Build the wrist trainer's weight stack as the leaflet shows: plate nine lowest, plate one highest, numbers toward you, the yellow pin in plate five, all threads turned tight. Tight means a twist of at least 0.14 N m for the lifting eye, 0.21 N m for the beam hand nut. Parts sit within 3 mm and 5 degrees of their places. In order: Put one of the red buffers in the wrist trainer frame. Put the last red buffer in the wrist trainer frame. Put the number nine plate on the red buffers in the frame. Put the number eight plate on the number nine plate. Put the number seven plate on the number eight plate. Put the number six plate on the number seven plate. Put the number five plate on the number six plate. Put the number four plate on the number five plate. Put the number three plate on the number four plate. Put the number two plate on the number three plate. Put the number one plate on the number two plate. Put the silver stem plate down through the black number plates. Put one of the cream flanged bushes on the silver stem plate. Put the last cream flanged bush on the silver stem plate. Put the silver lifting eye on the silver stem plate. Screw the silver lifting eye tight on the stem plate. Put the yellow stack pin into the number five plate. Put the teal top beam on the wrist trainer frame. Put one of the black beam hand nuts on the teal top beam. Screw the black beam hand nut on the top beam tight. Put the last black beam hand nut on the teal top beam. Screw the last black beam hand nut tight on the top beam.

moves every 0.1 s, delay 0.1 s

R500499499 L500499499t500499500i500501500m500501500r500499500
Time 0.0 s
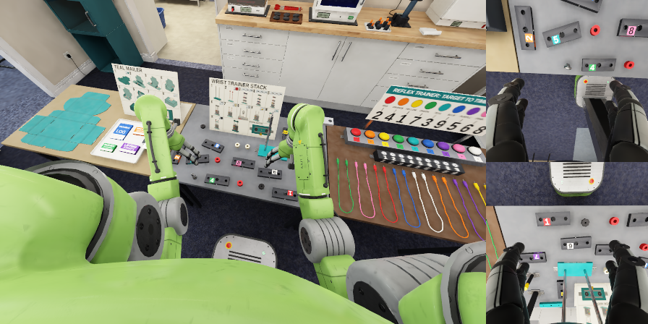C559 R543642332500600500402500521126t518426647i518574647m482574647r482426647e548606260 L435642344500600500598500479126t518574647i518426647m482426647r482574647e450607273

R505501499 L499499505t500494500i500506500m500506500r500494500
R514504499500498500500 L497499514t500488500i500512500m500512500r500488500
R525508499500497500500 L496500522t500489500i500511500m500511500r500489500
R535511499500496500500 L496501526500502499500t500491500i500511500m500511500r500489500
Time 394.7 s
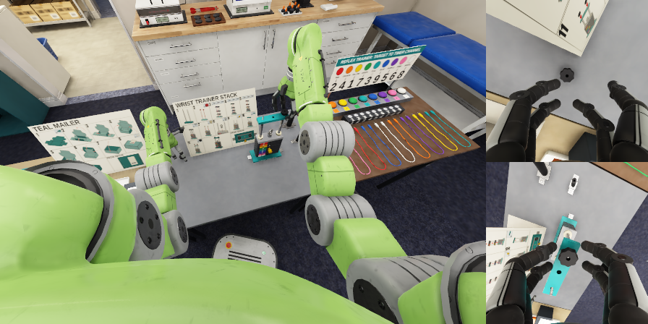C559 R544619385499600500560500420035t518479646i518530647m482533647r482468647e547574310 L411679373500600500562500421073t518571646i518482646m482482647r482518647e437609300

R485499466t500496501i500495499
R510499464t500496501i500485498
R530499486i500490498
R534501512
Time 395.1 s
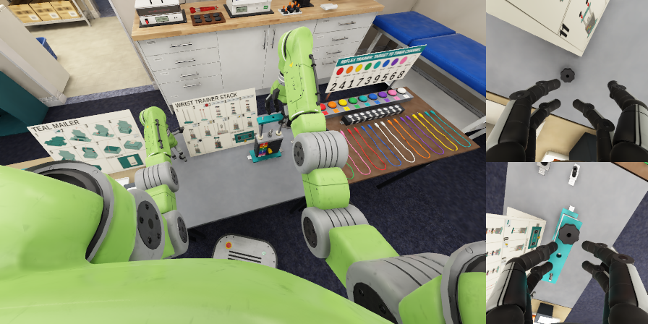C559 R539618376500600501560501420035t518478646i518529647m482533647r482468647e545578301 L411680373500600500562500421073t518571646i518482646m482482647r482518647e438609300

R518501532
R495502534t503513497
R473499511t502509497
R467498483t500502499
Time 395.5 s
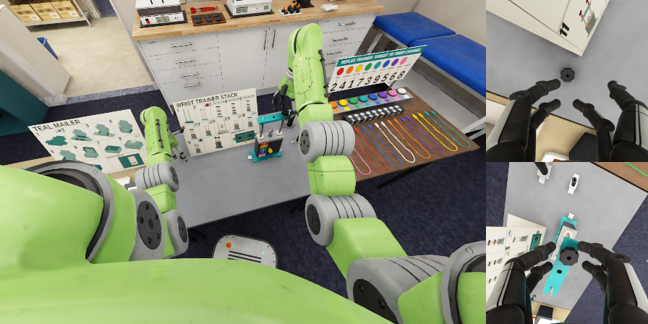C559 R544619385499600499560500420030t518478647i518524645m482533647r482468647e547574310 L411680373500600500562500421073t518571646i518482646m482482647r482518647e437609300

R482498463t499497501
R504498461
R527498486t500497501i500493499
R534501514
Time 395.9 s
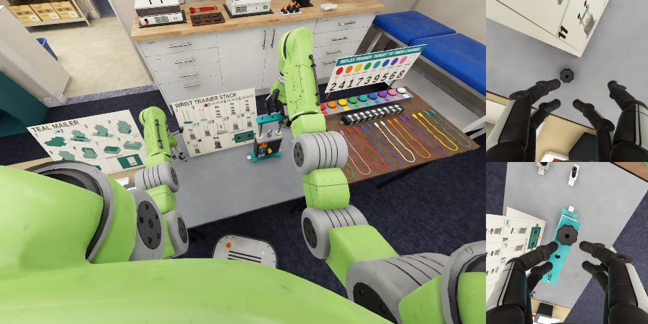C559 R539618376500600501560501420031t519479646i518525646m482533647r482468647e545579302 L411679373500600500562500421073t518571646i518482646m482482647r482518647e437609300

R518502534
R496503535t502511498
R474500511t501508498
R467497483t500502500
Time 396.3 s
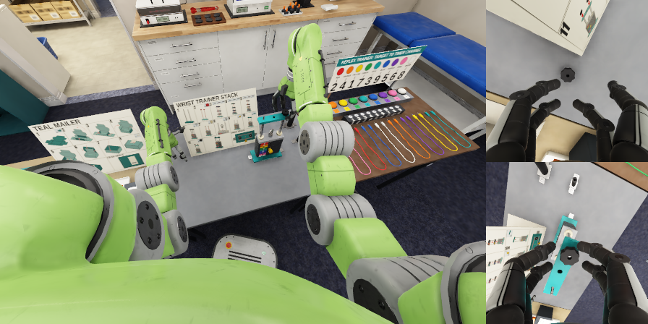C560 R543619386499600499560499420029t519479646i518523645m482533647r482468647e545574309 L411680372500600500562500421073t518571646i518482646m482482647r482518647e437609299

R482497462t499498500
R502498460t499497501
R527499486
R533501515
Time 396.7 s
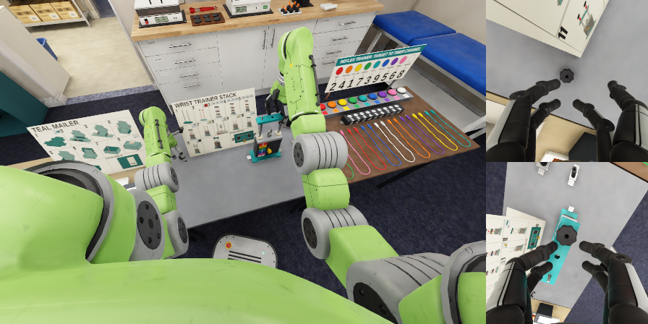C559 R539618376500600501560501420031t518478646i518525646m482533647r482468647e545579302 L411679373500600500562500421073t518571646i518482646m482482647r482518647e437609300

R518502534
R497503535t503510497
R474500511t502507498
R467497482t501501500
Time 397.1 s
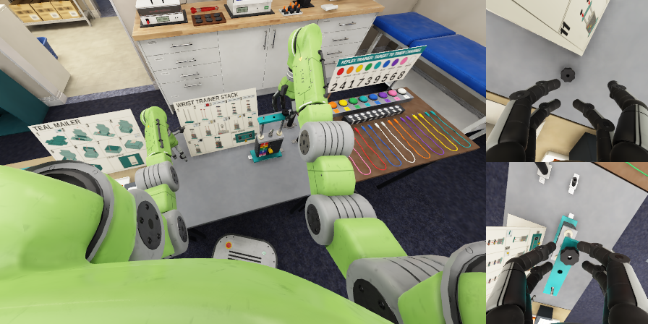C560 R543620386499600499560499420029t519479646i518523645m482533647r482468647e545574310 L411680372500600499562500421073t518571646i518482646m482482647r482518647e437609299

R482497462t499498501
R502497460t499497501i500488498
R526498486
R533502514
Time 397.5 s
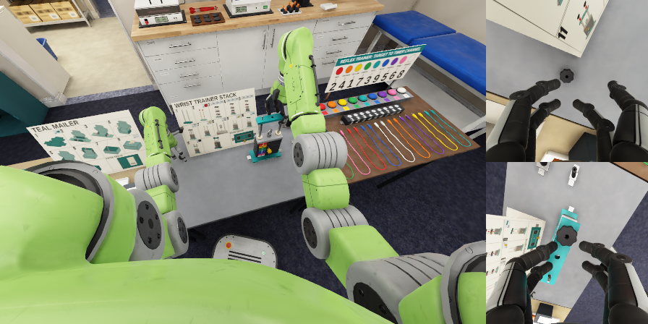C559 R541618375500600502560501420031t518477647i518524645m482533647r482468647e547579302 L411679373500600500562500421073t518571646i518482646m482482647r482518647e438609301

R518503534t501502499
R497504535t503511497
R474500511
R467497483t500501500
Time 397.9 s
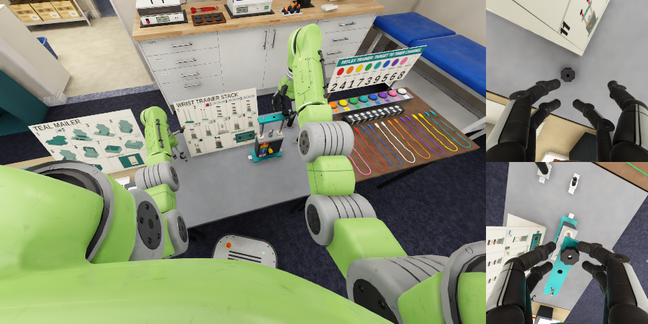C559 R544620385499600499560500420029t519478646i518523645m482533647r482468647e548575310 L411680373500600500562500421073t518571646i518482646m482482647r482518647e438609300

R482496462t499498501
R502497459t499497501
R526498485
R533502515i500497499
